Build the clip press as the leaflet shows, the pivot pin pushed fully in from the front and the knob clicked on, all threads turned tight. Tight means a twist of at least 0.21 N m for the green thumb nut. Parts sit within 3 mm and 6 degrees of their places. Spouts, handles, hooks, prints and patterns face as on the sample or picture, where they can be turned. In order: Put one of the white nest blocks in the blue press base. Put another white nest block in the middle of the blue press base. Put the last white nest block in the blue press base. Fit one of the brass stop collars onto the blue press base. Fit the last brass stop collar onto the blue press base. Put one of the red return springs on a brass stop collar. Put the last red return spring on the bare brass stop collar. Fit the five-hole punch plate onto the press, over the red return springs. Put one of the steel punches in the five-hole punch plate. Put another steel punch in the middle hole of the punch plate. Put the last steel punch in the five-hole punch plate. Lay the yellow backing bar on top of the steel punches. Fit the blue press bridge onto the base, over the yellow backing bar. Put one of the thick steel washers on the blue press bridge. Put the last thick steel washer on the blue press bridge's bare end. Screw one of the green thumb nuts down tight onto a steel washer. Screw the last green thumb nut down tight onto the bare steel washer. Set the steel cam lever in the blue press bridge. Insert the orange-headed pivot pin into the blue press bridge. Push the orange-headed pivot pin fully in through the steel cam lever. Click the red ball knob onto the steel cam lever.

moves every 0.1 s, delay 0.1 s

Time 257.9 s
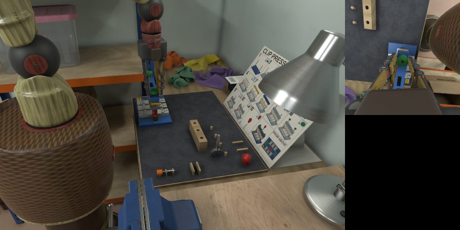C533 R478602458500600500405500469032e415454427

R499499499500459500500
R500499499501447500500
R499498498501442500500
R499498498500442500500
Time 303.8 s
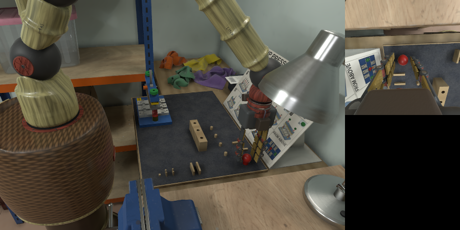C533 R555632400500600500402500481044e479489409

hold
R499498500
hold
hold
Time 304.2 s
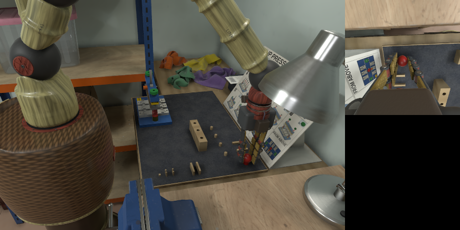C533 R555633400500600500402500481027e479489409

hold
hold
hold
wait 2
R496489502
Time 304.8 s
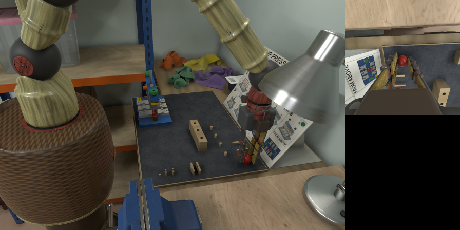C533 R555633400500600500402500481027e479489409

R493480505
R484472515
R473472525
R466473533
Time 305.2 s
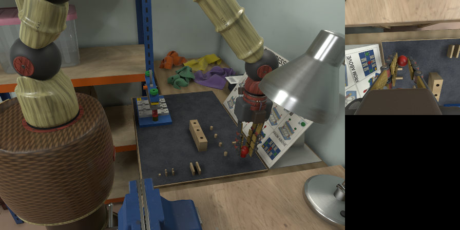C533 R549624406501600500402501481027e472481412

R463475535
R463476536
R463475536
R463476536
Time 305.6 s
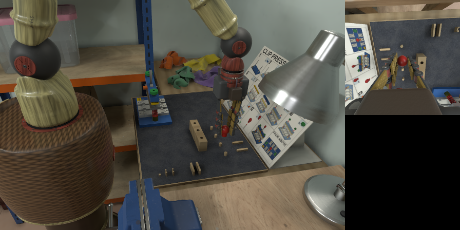C533 R534614420501600499402501481027e458471419

R463476535
R462476535
R462475535
R462475535
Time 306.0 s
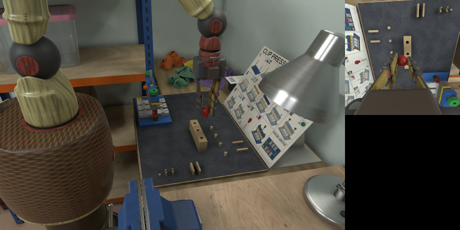C533 R521606433501600499402501481027e447464423

R463476535
R463476535
R463476534
R463475534
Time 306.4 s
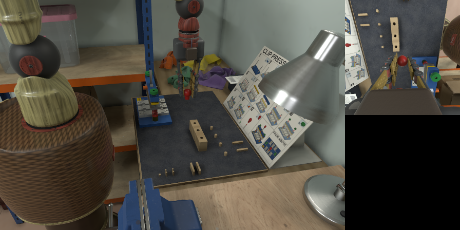C533 R506597447501600499402501481027e431458427

R463475535
R463475535
R463476535
R463476534
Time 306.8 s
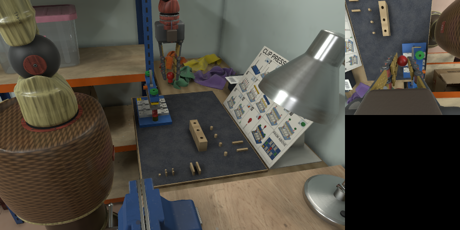C533 R489586463501600499402501481027e414453426

R464476534
R466480532
R471486527
R481496518
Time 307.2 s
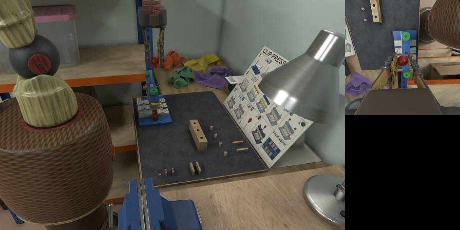C533 R477579475501600499402501481027e406451424

R490505509
R496506503
hold
R499498499
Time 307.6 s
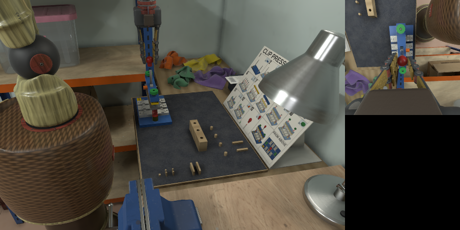C533 R473580479500600500402500481027e406451425

hold
hold
hold
R500499498
hold
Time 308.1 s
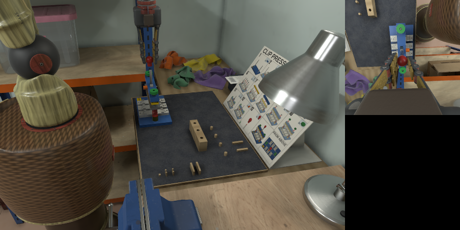C533 R473580479500600500402500481027e406451425

hold
hold
R499500499
R499502499
R500503499
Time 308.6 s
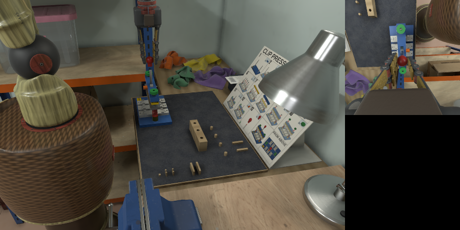C533 R473581479500600500402500481027e406451425

R500504499
R499504499
R499504499
R499503499
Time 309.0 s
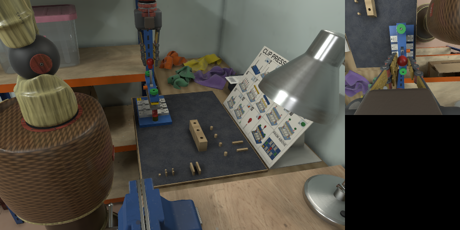C533 R473583479500600500402500481027e407452426

R499504499
R499504499
R499504499
R499503499
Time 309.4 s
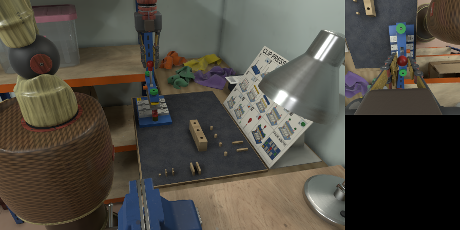C533 R473585479500600500402500481027e408452427

R499503499
R499504498
R499504498
R499498499
